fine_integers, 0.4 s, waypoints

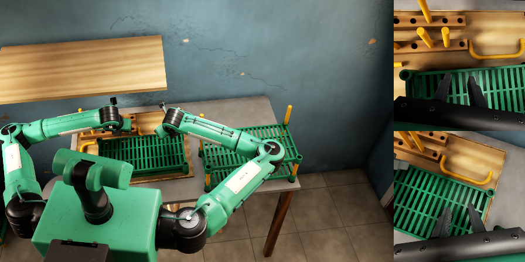R 585 -90 165, 42 27 -87, 67 -73 10, 32. L 604 101 133, 43 -3 -90, 0 -100 4, 32. Base. Camera -440 -330 1363, 66 7 -75, 10 -99 0
58542,-8974,16511,-27337,-11050,-7715,3177,60444,10075,13280,30290,143,6888,3181,0,0,0

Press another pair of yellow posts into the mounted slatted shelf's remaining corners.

64011,4379,14051,-26488,-12012,-6968,3177,62832,21213,13574,30531,513,7231,3181,-22,15,1
